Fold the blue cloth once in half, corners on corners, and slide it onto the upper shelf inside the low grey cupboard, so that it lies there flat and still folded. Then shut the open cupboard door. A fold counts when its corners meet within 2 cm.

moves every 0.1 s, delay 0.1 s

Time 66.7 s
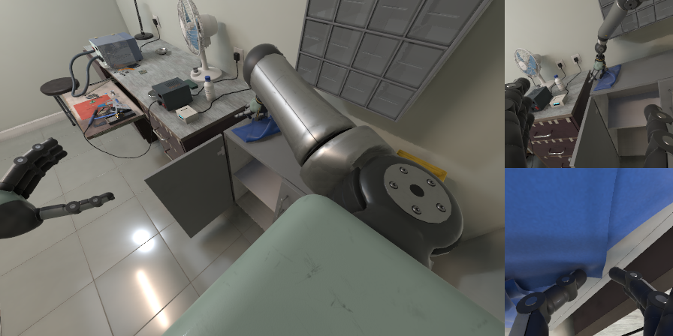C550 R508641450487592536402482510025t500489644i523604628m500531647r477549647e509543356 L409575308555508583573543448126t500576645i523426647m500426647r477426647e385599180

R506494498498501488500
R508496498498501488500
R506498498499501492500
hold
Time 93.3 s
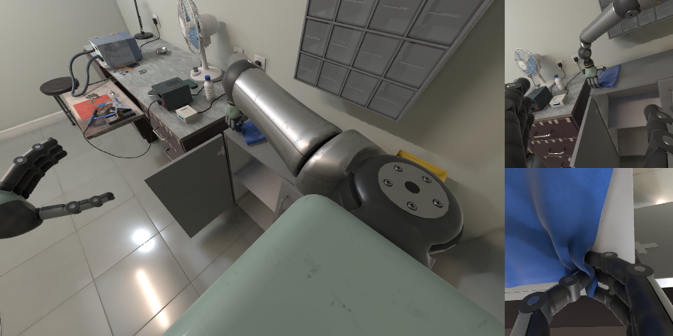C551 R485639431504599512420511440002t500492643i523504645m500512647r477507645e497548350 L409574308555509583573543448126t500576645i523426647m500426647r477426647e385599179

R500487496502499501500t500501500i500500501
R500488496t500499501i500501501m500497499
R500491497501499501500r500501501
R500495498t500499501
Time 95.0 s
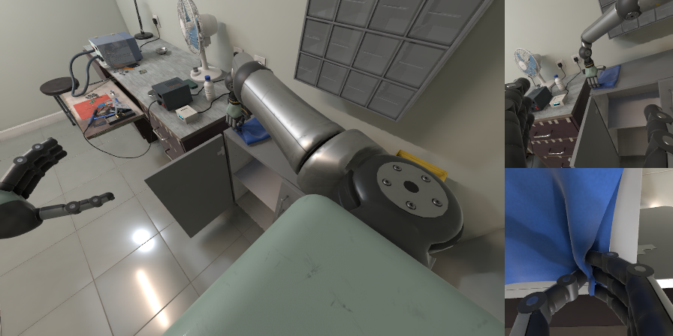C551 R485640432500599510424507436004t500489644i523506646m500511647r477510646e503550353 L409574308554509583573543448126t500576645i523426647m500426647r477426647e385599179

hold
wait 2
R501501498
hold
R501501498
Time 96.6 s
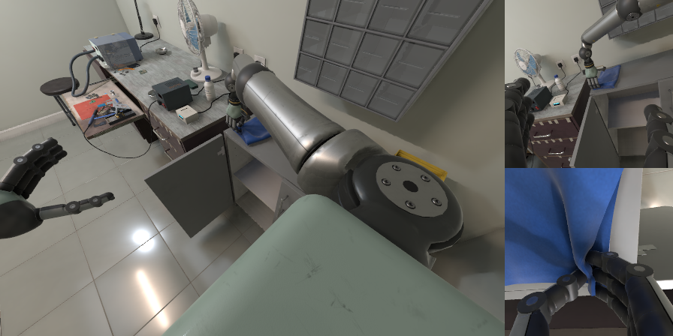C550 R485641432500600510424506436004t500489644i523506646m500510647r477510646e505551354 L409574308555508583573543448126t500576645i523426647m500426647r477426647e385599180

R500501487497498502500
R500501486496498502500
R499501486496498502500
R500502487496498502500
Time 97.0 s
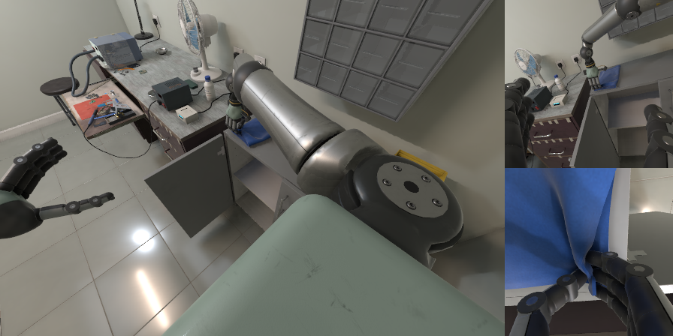C550 R484641428497600505426502433004t500489644i523505646m500510647r477510646e504550353 L409574308555508583573543448126t500576645i523426647m500426647r477426647e385599180

R500501487496498502500
R500501490
hold
hold
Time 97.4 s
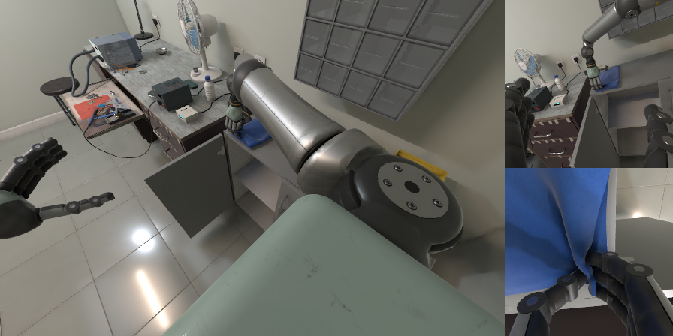C550 R484641424495600501427497431004t500489644i523506646m500510647r477510646e502549353 L409574308555508583573543448126t500576645i523426647m500426647r477426647e385599180

hold
R501502497499500501500t500500501i500501500
R501502496495500504500t500494501i500507501m500505500r500505501
R500501495493500507500t500484501i500519501m500515500r500515501
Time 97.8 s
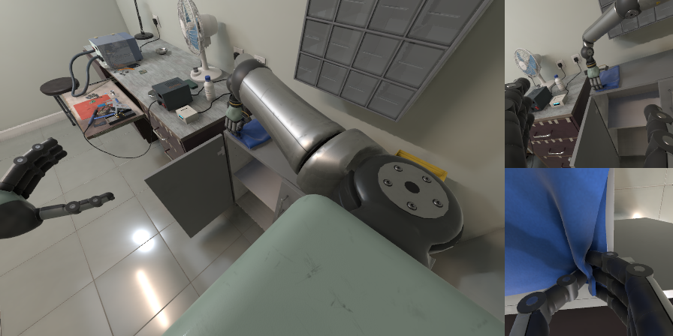C550 R484641424495600500427497431004t500489644i523506646m500510647r477510646e503549353 L409574308555508583573543448126t500576645i523426647m500426647r477426647e385599180

R501501497t500478501i500524500m500516500r500520500
R500500496t500477501m500517500
R499501495500500499500t500478500i500512499m500512499r500511499
R499502494501500498500t500481500i500506500m500507500
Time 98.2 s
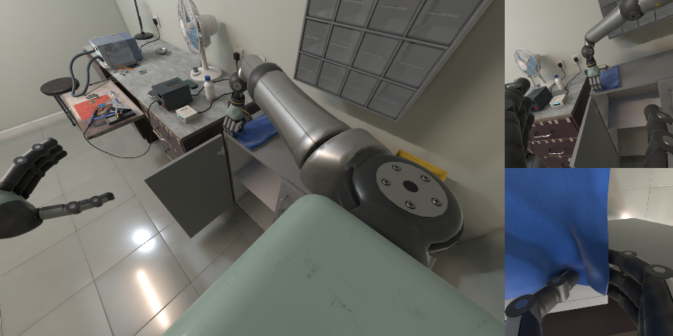C550 R483641423489599495428488432032t500476644i523527647m500526647r477527647e511552357 L409574308554508583573543448126t500576645i523426647m500426647r477426647e385599180

R499502495t500484500m500503500r500503500
R499502495501500499500
R500502496t500491501
R500502495501500499500t500494501
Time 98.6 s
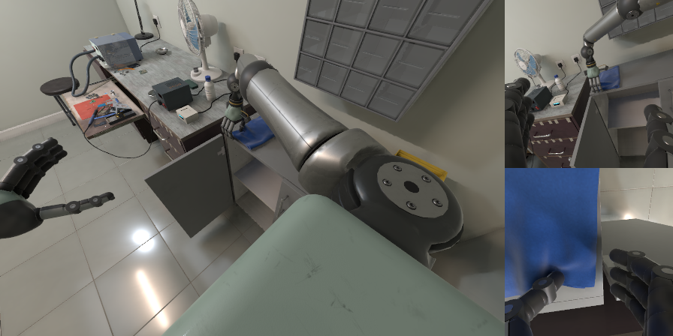C550 R482641422491600496428491431054t500461644i523532647m500532647r477533647e506550355 L409574308555508583573543448126t500576645i523426647m500426647r477426647e385599180

R500502495t500497501
R499502495501500499500t500499501
R499502495t500502501
R498502495500500499500t500504501
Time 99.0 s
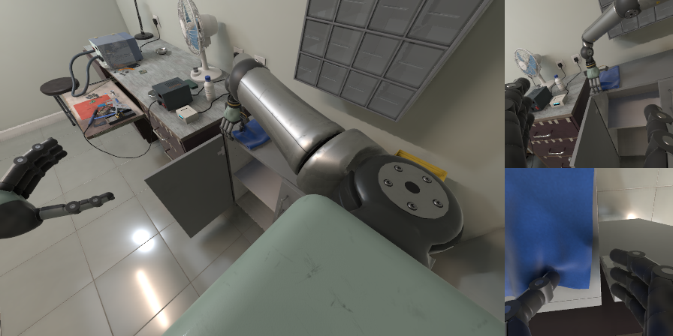C550 R481641421493600498428494431058t500457644i523532647m500533647r477533647e501548352 L409574308554508583574543448126t500576645i523426647m500426647r477426647e385599180

R498502495500500499500t500507501
R498502494501500499500t500508501
R499502495t500508501
R499502496t500507500
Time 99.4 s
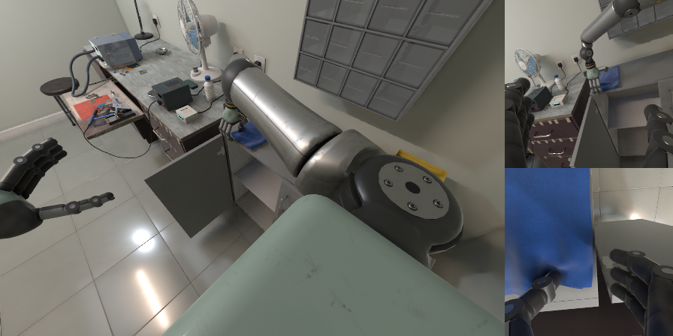C550 R480641420495600500428497431054t500461645i523532647m500533647r477533647e496547349 L409574308554508583573543448126t500576645i523426647m500426647r477426647e385599180

Rt500506500
hold
hold
Rt500503499
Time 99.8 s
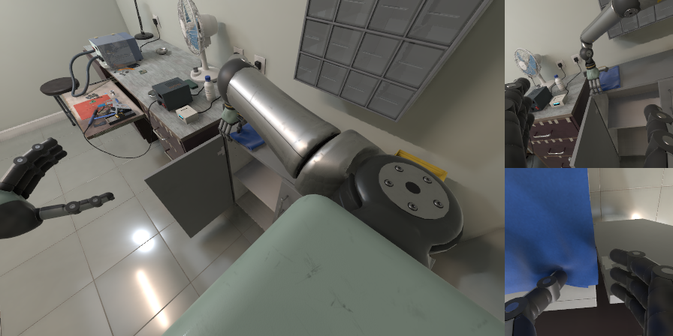C550 R479641420496600501428497431049t500466646i523532647m500533647r477533647e495547349 L409574308554508583573543448126t500576645i523426647m500426647r477426647e385599180

R500502497500501499500t500504499i500498500m500498500r500498500
R501502497505501494500t500506500i500494500m500495500r500495500
R501501498510501489500t500508500i500491500m500491500r500491500
R501499498513501487500t500505500i500489500m500489500r500489500
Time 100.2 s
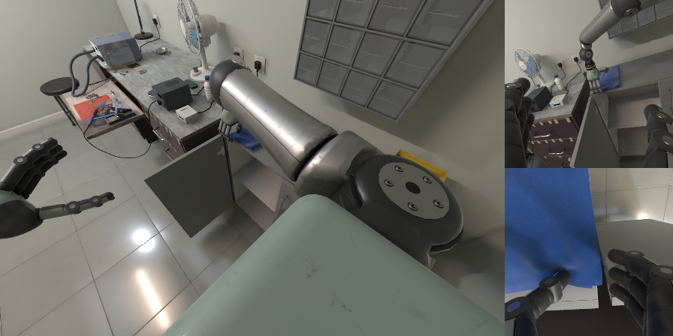C551 R479641419502600506427505432042t500470645i523529647m500530647r477530647e491547346 L409574308555509583573543448126t500576645i523426647m500426647r477426647e385599179

R502498499512500488500t500505500i500494500m500495500r500495500
R503496500509500491500t500505500i500496500m500495500r500495500
R504496502506500494500t500506499i500497499m500497499r500498499
R505497503503500497500t500514496i500492498m500492498r500492498
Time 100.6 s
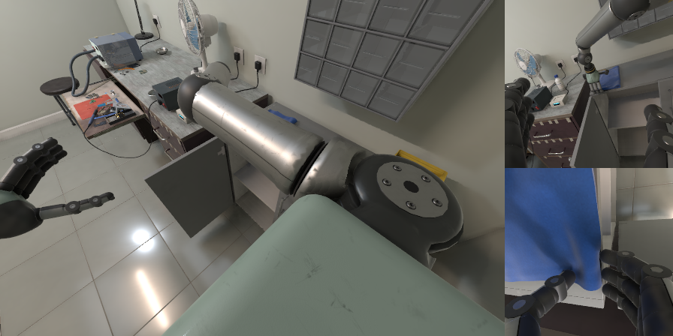C550 R481640420517596520429526434028t500476645i523521647m500521647r477522647e478548334 L410574308555508583573543448126t500576645i523426647m500426647r477426647e385599180

R505499503t500521492i500488497m500488497r500489497
R504499502t500515495i500491498m500491498r500491498
R503500501t500505498i500496499m500496499r500496499
Rt500499502i500499501m500498501r500499501
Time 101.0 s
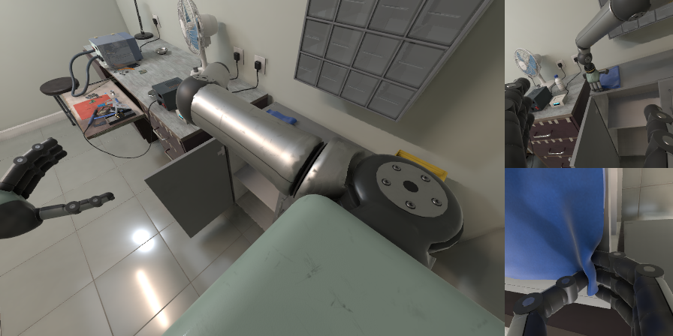C550 R482640422518596522430528435005t500491640i523511644m500513645r477512644e477549334 L409574308554508583573543448126t500576645i523426647m500426647r477426647e385599180

Rt500497502i500501501m500499500r500501501
Rt500496502i500501501m500499500r500501501
Rt500497502m500499500r500501501
Rt500497502i500501501m500500501
Rt500497502r500501501
R501499500
hold
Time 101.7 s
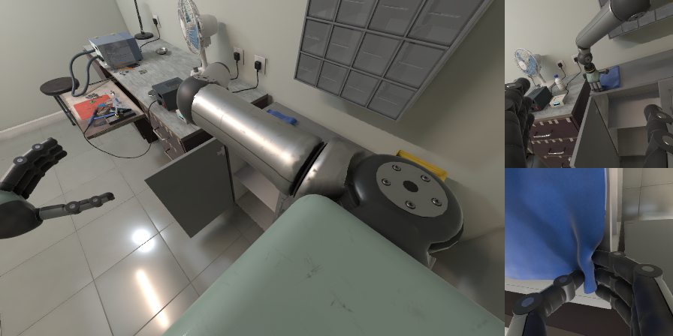C550 R482640422518596522430528435010t500486644i523513646m500513646r477514646e477549334 L409574308554508583574543448126t500576645i523426647m500426647r477426647e385599180

hold
hold
R502496501495500506500
R503493502491499511500
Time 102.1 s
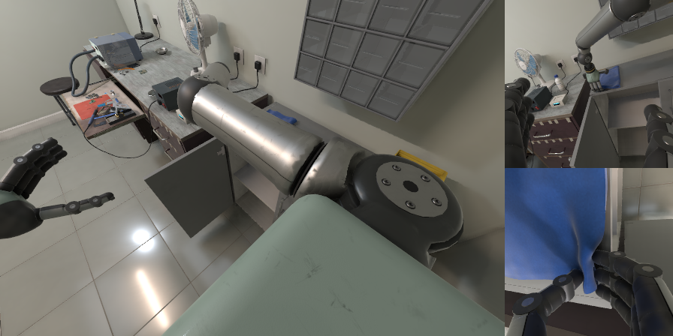C550 R482640422518596521430527434011t500485645i523513646m500513647r477514646e478549334 L409574308555508583574543448126t500576645i523426647m500426647r477426647e385599180

R505493503490499512500
R505497503491500510500
R507499506494500507500
R510502507497500504500t500499500
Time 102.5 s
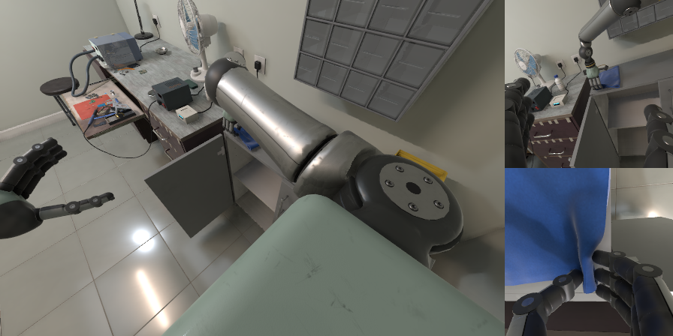C550 R483638423502600508427507432011t500485645i523513646m500513647r477514646e490546345 L409574308554508583573543448126t500576645i523426647m500426647r477426647e385599180

R511504508
R511504508
R509501506
R506500503
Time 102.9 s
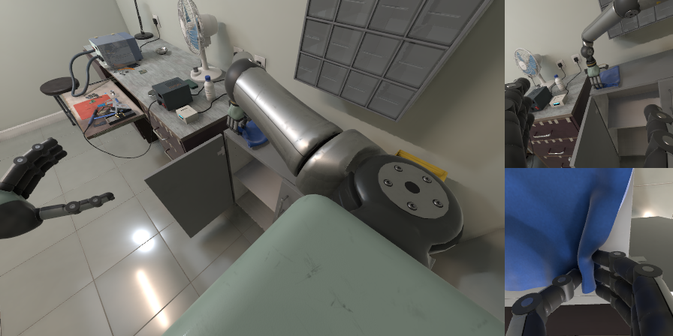C550 R488640427500600506427504432012t500484645i523513646m500513647r477514646e499548351 L409574308555508583573543448126t500576645i523426647m500426647r477426647e385599180

R504500501
hold
hold
hold
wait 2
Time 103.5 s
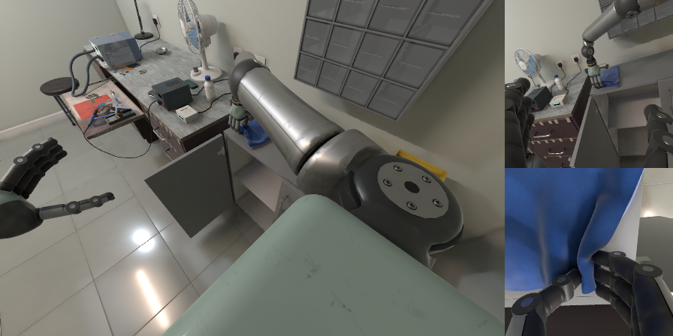C550 R489640429500600506427504432012t500484645i523513646m500513647r477514646e502549352 L409574308555508583573543448126t500576645i523426647m500426647r477426647e385599180

R500499497
hold
hold
hold
R501500498499500501500
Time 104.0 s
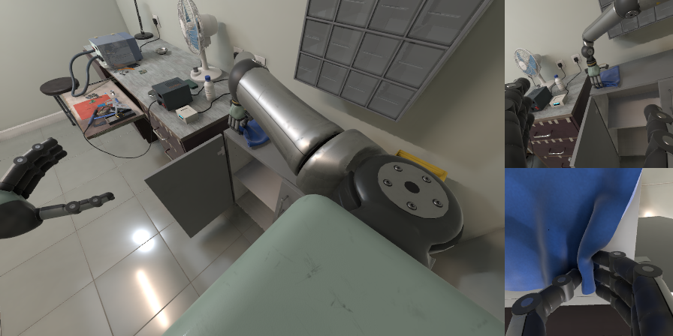C550 R488640428500600506427504432012t500484645i523513646m500513647r477514646e501549352 L409574308555508583573543448126t500576645i523426647m500426647r477426647e385599180

R502502498497499505500
R502504499496499508500
R503503500497500506500
R502502499
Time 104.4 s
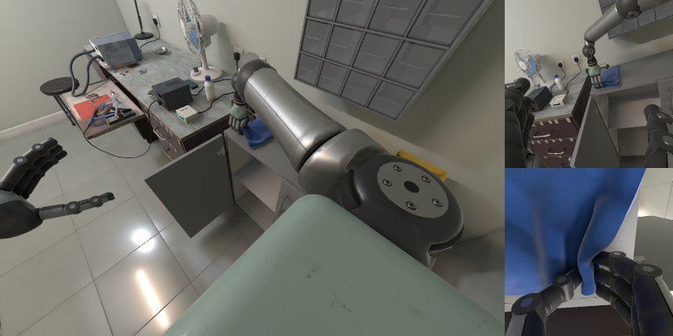C550 R489641428494600503428498431012t500484644i523513646m500513646r477514646e507550355 L409574308555508583573543448126t500576645i523426647m500426647r477426647e385599180

hold
hold
hold
hold
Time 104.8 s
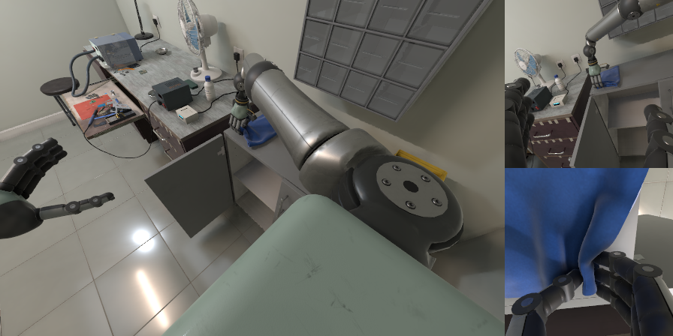C550 R489641429492600502428495431011t500485644i523513646m500513647r477514646e510551356 L409575308554508583573543448126t500576645i523426647m500426647r477426647e385599180

R500502497t500497501i500502500m500502500r500502500
R499501496t500490502i500510501m500510501r500509501
R498501496t500482502i500518501m500518501r500518501
R498501495501500500500t500480501i500518500m500518500r500518500
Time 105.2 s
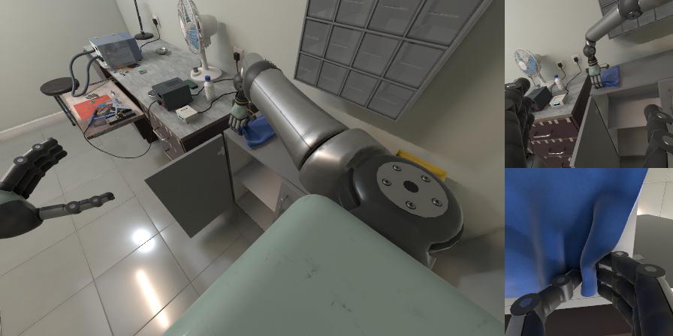C550 R488641428492600502428495431019t500482644i523518647m500519647r477519647e509551356 L409575308555508583573543448126t500576645i523426647m500426647r477426647e385599180

R499501495501500499500t500480500i500514499m500513499
R499502496t500482499
R500502496t500486500r500503500
R500501496t500489500
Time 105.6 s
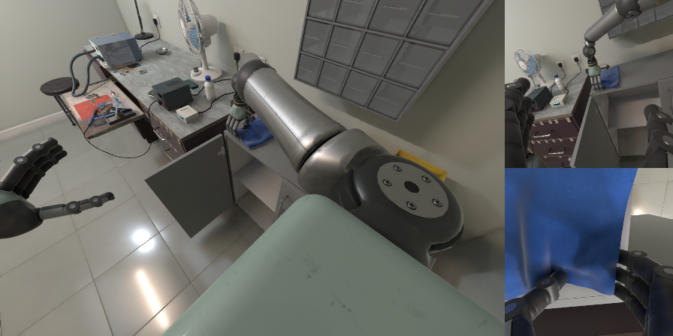C550 R487641427493600503428497431053t500464644i523534646m500534647r477534647e505550354 L409575308555508583574543448126t500576645i523426647m500426647r477426647e385599180

R499501495
R498502495500500500500t500497500m500499500r500499500
R499502496t500507500i500497500m500497500r500496500
R499501496t500517499i500493499m500493499r500493499
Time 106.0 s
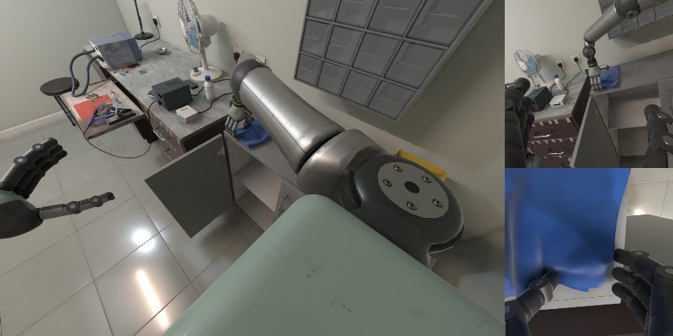C550 R486641426493600503428497431060t500457644i523535646m500534646r477534647e503549353 L409574308555508583573543448126t500576645i523426647m500426647r477426647e385599180

R499502495t500524496i500490499m500490498r500490498
R498502495t500519497i500491499m500491499r500491498
Rt500510499
Rt500503501i500496500m500496500r500496500
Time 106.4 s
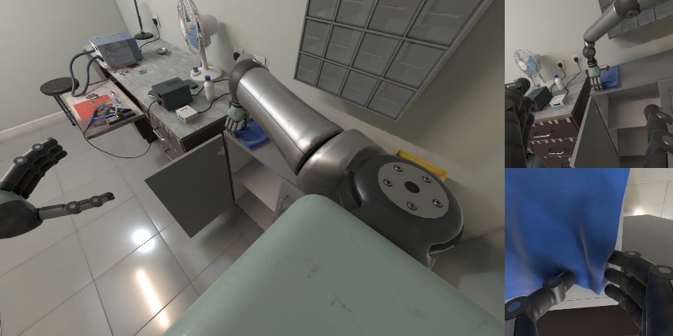C550 R485642425493600503428497431030t500477642i523526645m500525645r477524645e501549352 L409574308554508583573543448126t500576645i523426647m500426647r477426647e385599180

Rt500499502m500497501
Rt500498502i500498501r500499501
Rt500497502m500499501r500499501
Ri500513502m500512501r500513502
R501501498i500514502m500514502r500514502
Ri500514502m500514502r500514502
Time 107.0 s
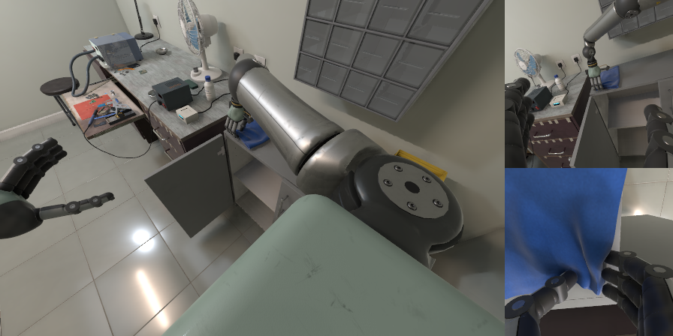C550 R485641425493600503428497431033t500477643i523529647m500527647r477528647e501548352 L409574308554508583574543448126t500576645i523426647m500426647r477426647e385599180

Ri500512500m500513500r500513500
Ri500511499m500511499r500511499
Ri500510499m500510499r500510499
Ri500507499m500508499r500508499
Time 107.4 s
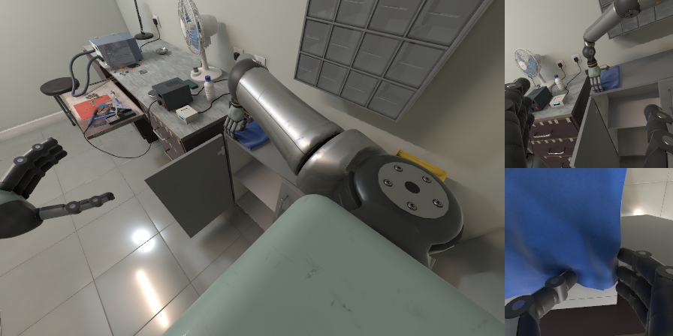C550 R485641425493600503428497431047t500477643i523542648m500541648r477542648e501548352 L409574308555508583573543448126t500576645i523426647m500426647r477426647e385599180

hold
hold
Rr500501500
hold
hold
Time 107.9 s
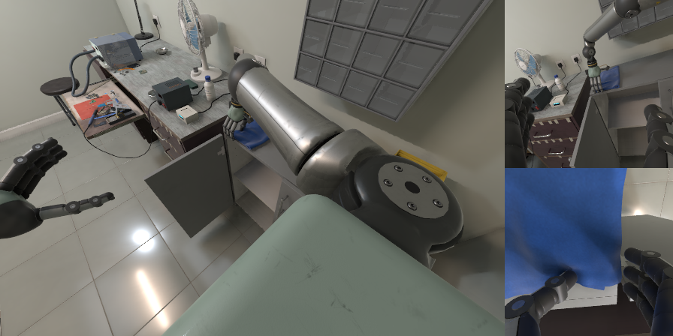C550 R485641425493600503428497431054t500477643i523549647m500549647r477549647e501548352 L409574308555508583573543448126t500576645i523426647m500426647r477426647e385599180

R499501496
R496501494499501499500
R494501493
R494502492
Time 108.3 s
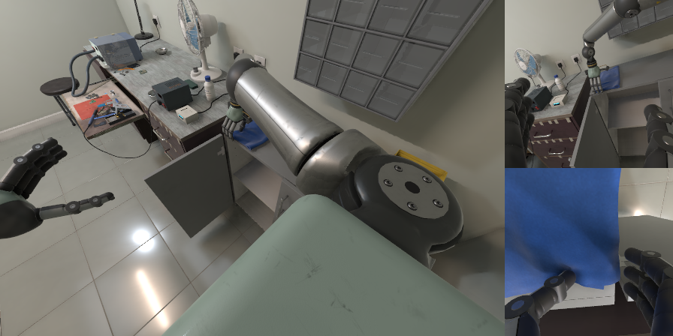C550 R484641424494600503427498432056t500475644i523549647m500549647r477549647e500548351 L409574308555508583573543448126t500576645i523426647m500426647r477426647e385599180

R495502493499500500500
R496501494499500499500
R498497495500500497500
R498492495503500494500
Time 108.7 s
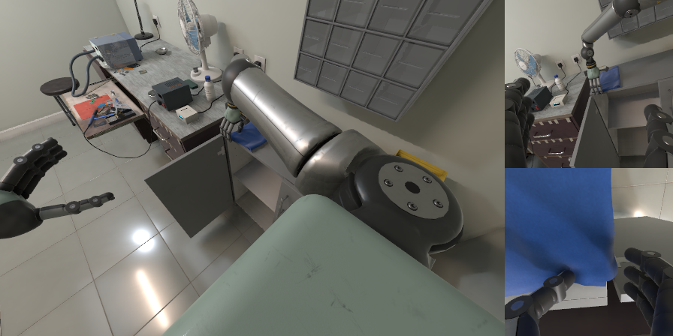C550 R482641422496600502427499432057t500475644i523549647m500549647r477549647e498548350 L409574308554508583573543448126t500576645i523426647m500426647r477426647e385599180

R494488493507500490500
R489485489511500487500
R483490483512500486500
R478497479513500486500
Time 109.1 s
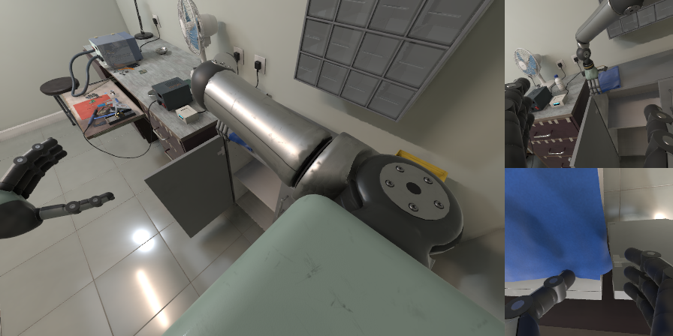C550 R479637419511598514428517433057t500475644i523549647m500549647r477549647e484545340 L409574308555508583573543448126t500576645i523426647m500426647r477426647e385599180

R481505480512501487500
R486507486510501489500
R493505492506500493500
hold
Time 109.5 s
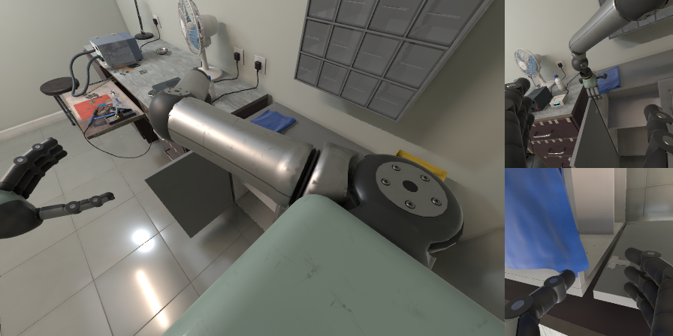C550 R471639413528592528433540438057t500475644i523549647m500549647r477549647e468549322 L410574308555508583574543448126t500576645i523426647m500426647r477426647e385599180

R502500500500500500500
hold
Rt500487501i500490500m500490500r500492500
Rt500478501i500487500m500487500r500487500
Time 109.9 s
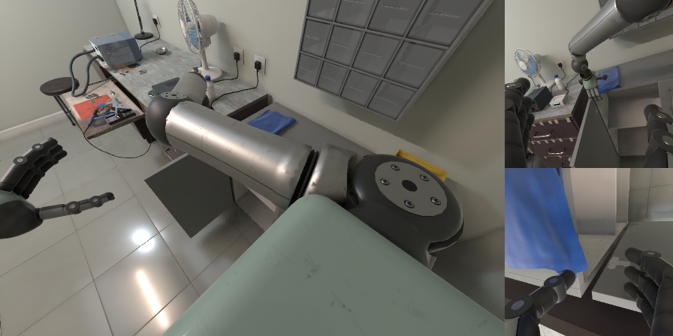C550 R471639413529591529433541438057t500475644i523549647m500549647r477549647e467550320 L409574308555508583573543448126t500576645i523426647m500426647r477426647e385599180

Rt500484502i500491502m500492502r500491502
Rt500483500i500492502m500494502r500493502
Rt500484500i500492502m500493502r500492502
Rt500486500i500490501m500491501r500490501
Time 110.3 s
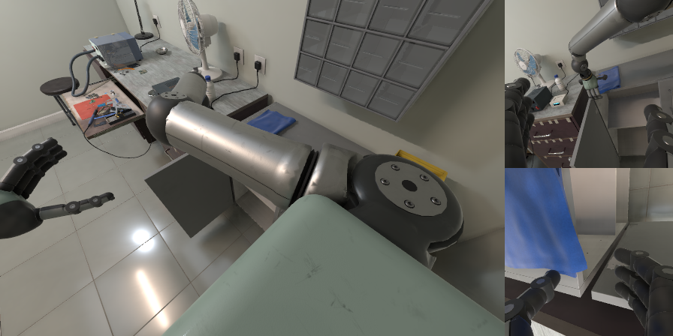C550 R471639413529591529433541438066t500454646i523536649m500538648r477538648e467550320 L409574308554508583574543448126t500576645i523426647m500426647r477426647e385599180

Rt500489500i500489500m500490501r500490500
Rt500490499i500489499m500490500r500489499
Rt500491499i500489498m500490499r500489499
Rt500492499i500489499m500489499r500490499
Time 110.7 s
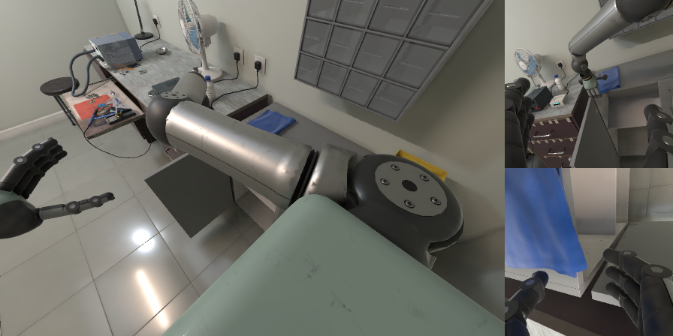C550 R471639413529591529433541438068t500439646i523522648m500525649r477524648e467550320 L409574308554508583574543448126t500576645i523426647m500426647r477426647e385599180

Rt500493500i500490499m500490499r500490499
Rt500494500i500491499m500490499r500490499
Rt500494499m500490498r500492499
Rt500493498
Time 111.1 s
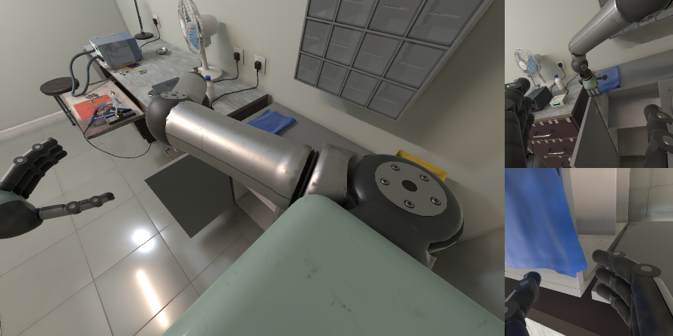C550 R471639413529591529433541438064t500432645i523512647m500514648r477513647e467550320 L409574308554508583574543448126t500576645i523426647m500426647r477426647e385599180

Rt500493498
R502499500t500494499
Rt500495499
Rt500494499
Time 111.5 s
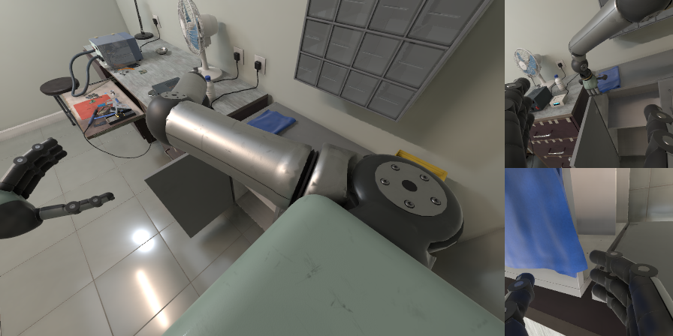C550 R471639413529591529433541438066t500425644i523510647m500509647r477510647e467550320 L409575308555508583574543448126t500576645i523426647m500426647r477426647e385599180

R501499500t500494498
Rt500493497
Rt500492496
R502502500t500492496
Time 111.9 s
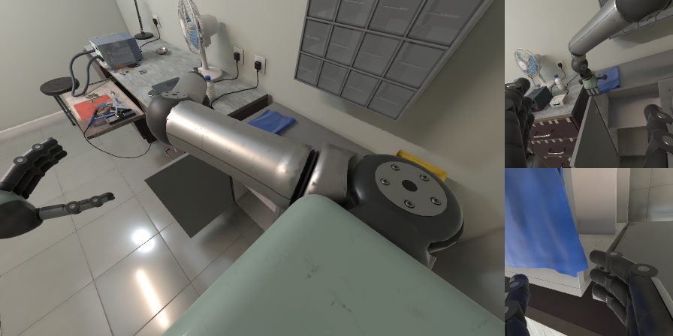C550 R471639413529591529433541438073t500418641i523510647m500509647r477510647e467550321 L409574308555508583574543448126t500576645i523426647m500426647r477426647e385599180

R503507500502500499500t500493496
R504511500503500498500t500493496
R505514500503499497500t500494496
R506515501502499497500t500496497
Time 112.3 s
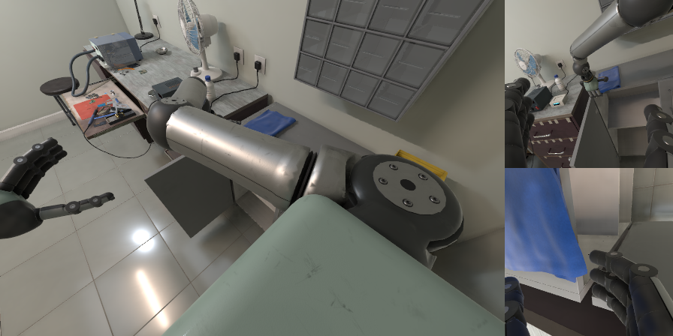C550 R472642413530590531434544439082t500409637i523510647m500509647r477510647e467553320 L409574308555508583574543448126t500576645i523426647m500426647r477426647e385599180

R506515501502500498500t500499499
R508511504
R510506507501500499500t500499500
R510498507500500500500
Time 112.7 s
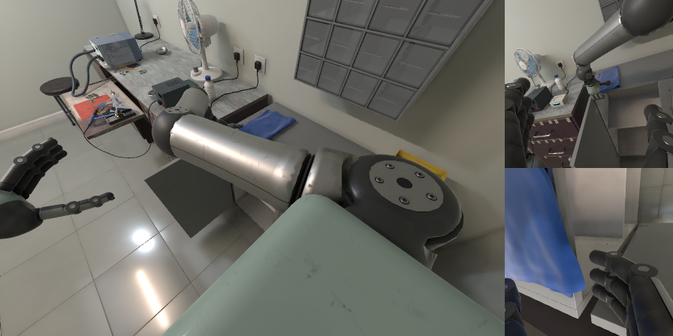C550 R475648415533588533435547440084t500407635i523510647m500509647r477510647e467557320 L409574308555508583574543448126t500576645i523426647m500426647r477426647e385599180

R507491505499500501500
R504486503499500502500
R503486500498500502500
R502489499498500502500
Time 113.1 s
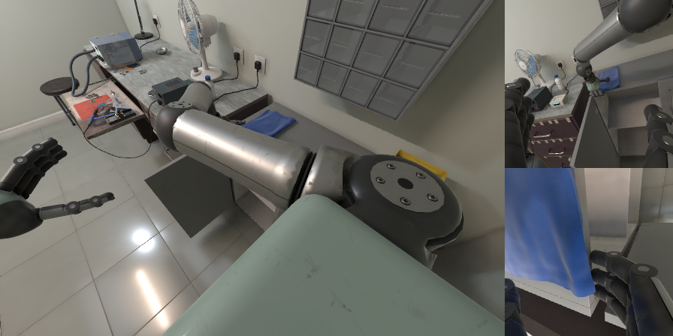C550 R477644417532589532435545439085t500406634i523510647m500509647r477510647e468556322 L409574308555508583573543448126t500576645i523426647m500426647r477426647e385599180

hold
hold
hold
R501496500500500501500
R502494501499500501500
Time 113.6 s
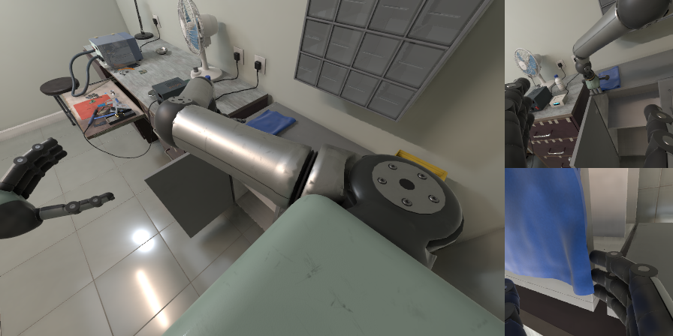C550 R477643417531590531434544438085t500406634i523510647m500509647r477510647e468554322 L409575308555508583574543448126t500576645i523426647m500426647r477426647e385599180

R502495500499500501500
hold
hold
R501499500
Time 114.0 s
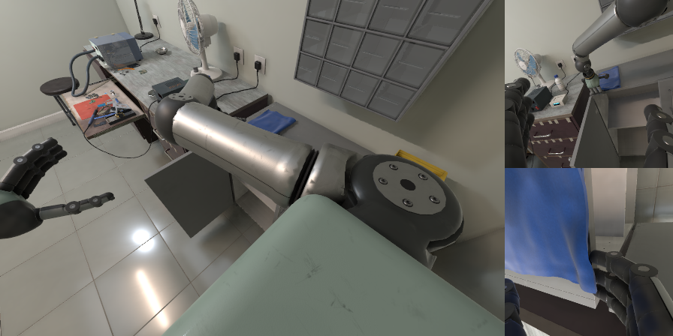C550 R477641417529591530434542438085t500406634i523510647m500509647r477510647e469553323 L409574308555508583574543448126t500576645i523426647m500426647r477426647e385599180

Rt500512508
Rt500514508
Rt500524513
Rt500525511
Rt500527509
